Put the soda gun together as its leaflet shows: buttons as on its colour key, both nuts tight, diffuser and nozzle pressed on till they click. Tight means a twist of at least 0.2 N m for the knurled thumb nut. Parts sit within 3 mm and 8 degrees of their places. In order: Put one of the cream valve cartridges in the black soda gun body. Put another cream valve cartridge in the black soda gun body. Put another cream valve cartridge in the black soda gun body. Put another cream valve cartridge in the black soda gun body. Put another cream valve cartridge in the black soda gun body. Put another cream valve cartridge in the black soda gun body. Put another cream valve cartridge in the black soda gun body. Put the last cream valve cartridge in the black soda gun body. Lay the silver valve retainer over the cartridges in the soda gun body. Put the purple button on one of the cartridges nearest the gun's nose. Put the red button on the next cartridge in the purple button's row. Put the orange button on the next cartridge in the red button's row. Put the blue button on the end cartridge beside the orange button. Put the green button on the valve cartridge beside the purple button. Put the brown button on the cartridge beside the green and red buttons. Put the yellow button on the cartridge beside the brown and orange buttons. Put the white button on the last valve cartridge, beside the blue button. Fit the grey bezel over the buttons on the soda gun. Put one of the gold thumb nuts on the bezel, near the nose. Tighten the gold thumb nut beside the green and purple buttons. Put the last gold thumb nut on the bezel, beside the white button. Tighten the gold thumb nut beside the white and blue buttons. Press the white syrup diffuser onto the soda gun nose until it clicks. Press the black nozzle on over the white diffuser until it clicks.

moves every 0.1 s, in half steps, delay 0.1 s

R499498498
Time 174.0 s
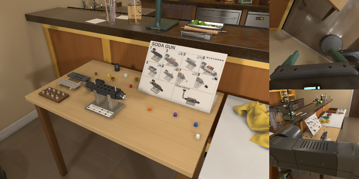C533 R276579535500600500517500401110e228504457

B501499501
B503496503
B507491506
B511486508
B514482511
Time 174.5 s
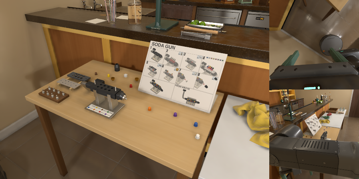C533 R277579534500600500518500402110e230504456

R503500497 B517479514
B521475517
B524471520
B527467522
B530463524
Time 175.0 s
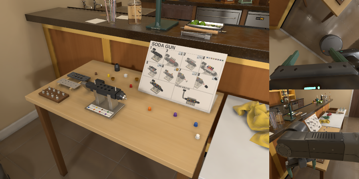C533 R284579528500600500525500403110e241504448

B532460526
B535458528
B537455530
B540453532
B542450533
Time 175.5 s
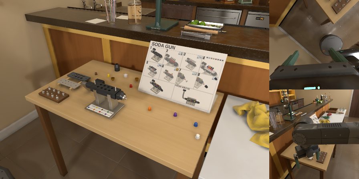C533 R298579520500600500535500406110e262504436

B543448535
B544447536
B545446536
B547445537
B547445538
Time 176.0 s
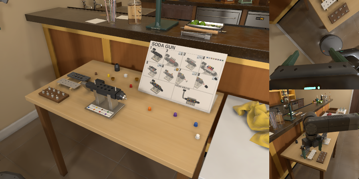C533 R315579512500600500547500412110e291504425

B547444538
B547444537
B547444537
B546445537
B545446537
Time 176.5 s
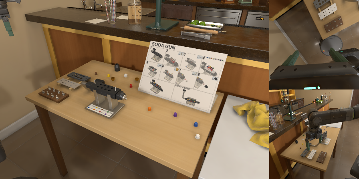C533 R335579507500600500559500420110e324504416

B544447536
B543449534
B541451532
B539453531
B537456530
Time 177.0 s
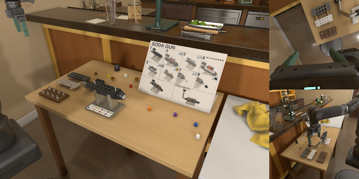C533 R354579504500600500569500428110e356504413

B535459528
B532461526
B529464524
B526468521
B523472519
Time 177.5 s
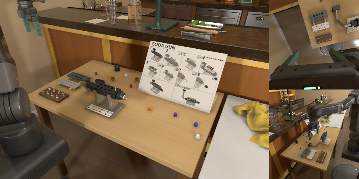C533 R369579504500600500576500435110e380504413

B520476516
B517479514
B513483511
B509488508
B506492505
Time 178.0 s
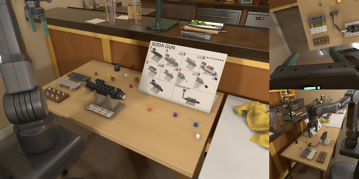C533 R377579504500600500580500440110e394504415

hold
hold
hold
hold
hold
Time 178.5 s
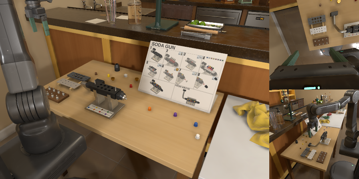C533 R377579504500600500580500440110e396504415

R510512488500500500460
R519530476500498500460
R531546465500498500460
R538560455500496500460
R542570448500496500460
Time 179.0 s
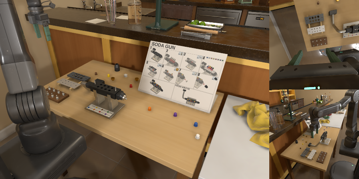C533 R382587499500600500581500441072e398503412

R545574446500496500460
R544576448502496501464
R541580449502496501500
R535586456500496500500
R528592466500496500500
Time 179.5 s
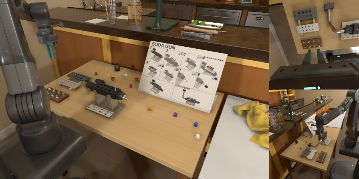C533 R393609485500600500583500445020e401501406

R521596477500496500500
R515598484500496500500
R510600486
R507600490500498500500
R506590493500496500500
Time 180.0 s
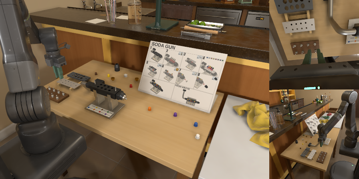C533 R398636480500600500585500447020e398505419

R503574497
R501554498
R501536498
R501516498
hold
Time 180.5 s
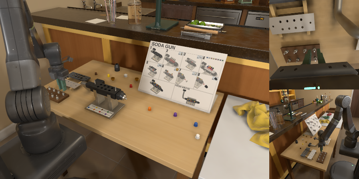C533 R398653479500600500586500449020e394512435

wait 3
R502498499
R503498497
hold
R501498498
hold
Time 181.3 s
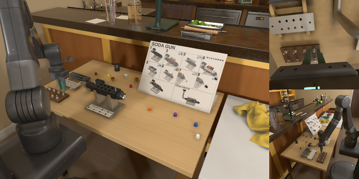C533 R398652479500600500586500449020e394512435

hold
R501506498
R499512498
R498514499
R501514498
R501508498
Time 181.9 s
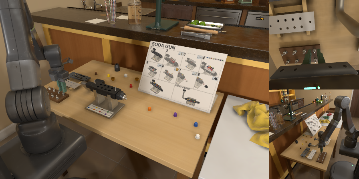C533 R398655479500600500586500449020e393514437

hold
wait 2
R502500499500500500481
hold
hold
R501498498
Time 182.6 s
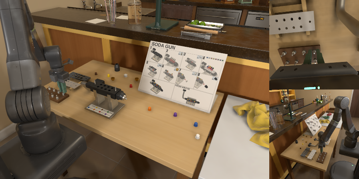C533 R398656479500600500586500449006e393514438

hold
hold
R501490498
R501474498
R502454499
R505438497
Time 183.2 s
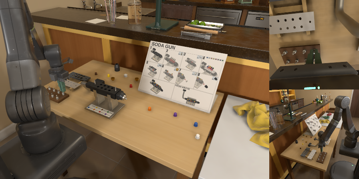C533 R398653479500600500586500449005e394513436

R512422495
R521410491
R535410487
R551418481
R569434476
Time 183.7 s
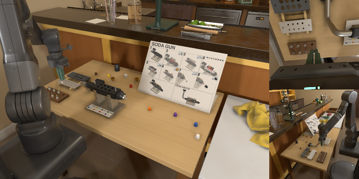C533 R402632478500600500586500449005e401504416

R583452472
R592472470
R596490469
R598498470
R599500468
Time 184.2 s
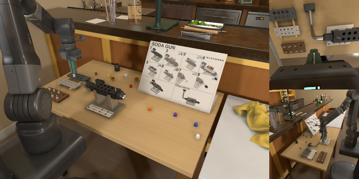C533 R425621470499600500586501449005e409500403

R599502468
R599502468
R601502468
R601502468
R596504471
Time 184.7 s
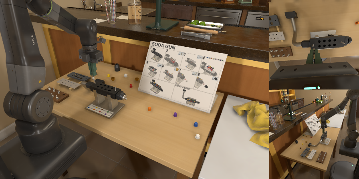C533 R452620462499600500586501449005e415500403

R587508473
R569516478
R544528485
R521532493
R505528497
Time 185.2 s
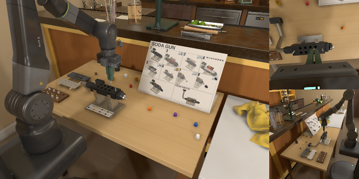C533 R472624455499600500586501449005e424502408

R499520498
R498508499
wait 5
R498500499
hold
hold
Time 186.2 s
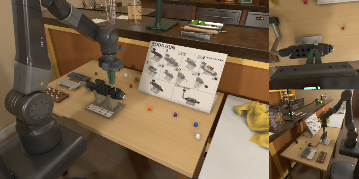C533 R472628455500600500586500449005e426503411

hold
R501502498
R501504498
R500506500
R498508499
R498510499
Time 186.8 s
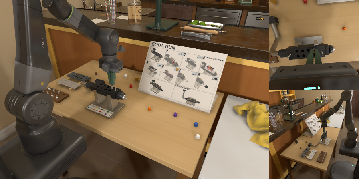C533 R473630455500600500586500449005e426504412

R500512500
R500514500
R499514498
R499508498
hold
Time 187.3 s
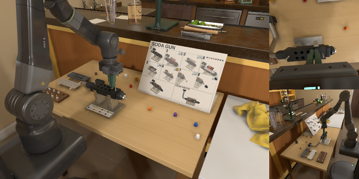C533 R473633455500600500586500449005e428505414

hold
R500502500500500500515
hold
hold
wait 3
R499488498
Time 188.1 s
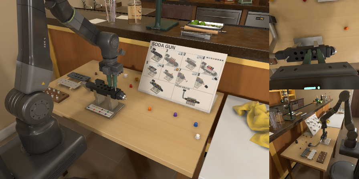C533 R473634455500600500586500449020e428505415

R499474498
R489464503
R472462511
R447470518
R422486526
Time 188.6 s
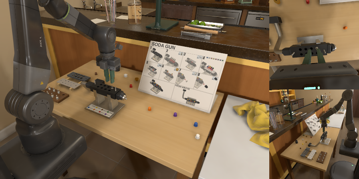C533 R468626457500600500586500449020e424503410

R406496531
R401500532
R399500532
R399500533
R401500534
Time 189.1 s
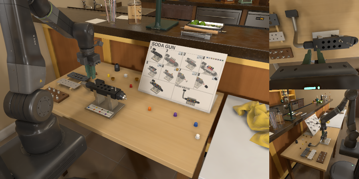C533 R443625466500600499586499449020e414501407

R401500534
R401500534
R401500532
R401500532
R401502534
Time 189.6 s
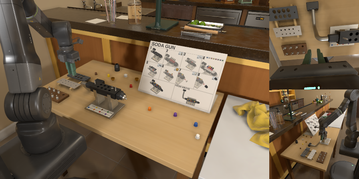C533 R415625475501600500586499449020e407501409

R403516533
R410536530
R428560525
R449580519
R470584512
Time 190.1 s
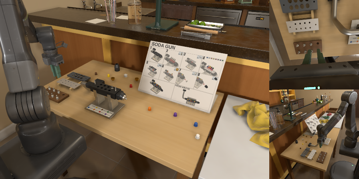C533 R392635483500600499586499449020e397506421

R486574504
R496558499
R500542500
R502526501
hold
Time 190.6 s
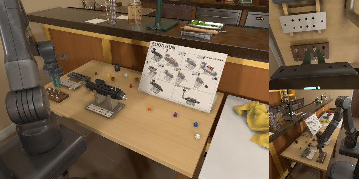C533 R389652484500600499586500449020e390514436

R501500496
hold
R501500498
hold
hold
R502498499
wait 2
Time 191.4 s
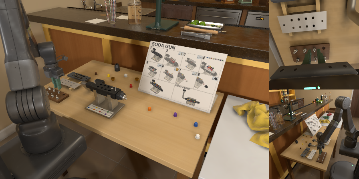C533 R389652484500600500586500449020e389514437

hold
R502506499
R503514497
R503516497
R501514498
hold
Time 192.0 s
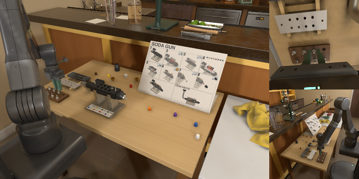C533 R389655484500600500586500449020e389516439

hold
hold
hold
R501500498500500500481
hold
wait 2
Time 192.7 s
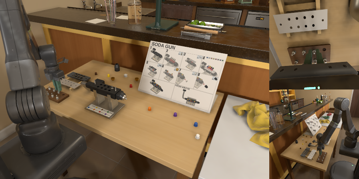C533 R389656484500600500586500449005e388516440

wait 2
R502496499
R502482499
R502464499
R503442497
R507426496
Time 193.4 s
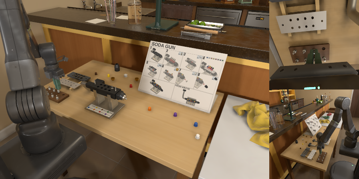C533 R390652484500600500586500449005e390514437

R517412492
R530406490
R549412483
R565424477
R581446471
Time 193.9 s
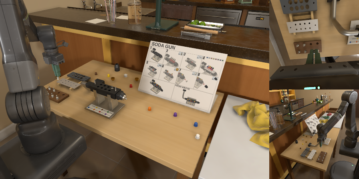C533 R396629482499600500586500449005e399504417

R592468468
R599484468
R601494467
R601500467
R601502467
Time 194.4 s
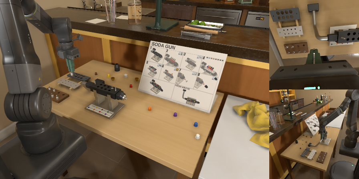C533 R421621474499600500586501449005e408501406

R601502467
R601502467
R601502467
R599502466
R595504467
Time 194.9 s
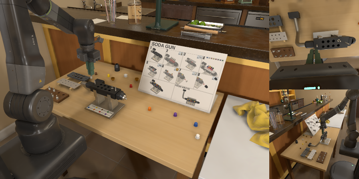C533 R448621465499600500586501449005e415501404

R587510471
R562522480
R532532490
R511532497
R503526497
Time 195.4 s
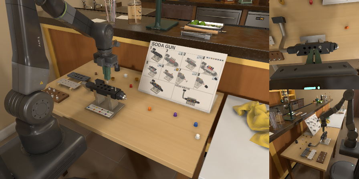C533 R467625458499600500586500449005e422502409

R501514498
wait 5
R498500499
hold
R498498499
hold
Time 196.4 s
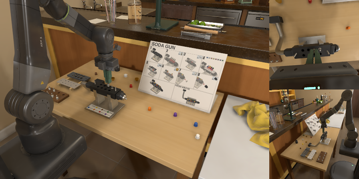C533 R467629458500600500586500449005e424503412

hold
R500502500
hold
R499504498
R499508498
R499512498
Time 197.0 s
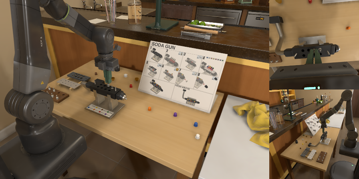C533 R467629458500600500586500449005e424503412

R500514500
R500514500
R499514498
hold
R500502500
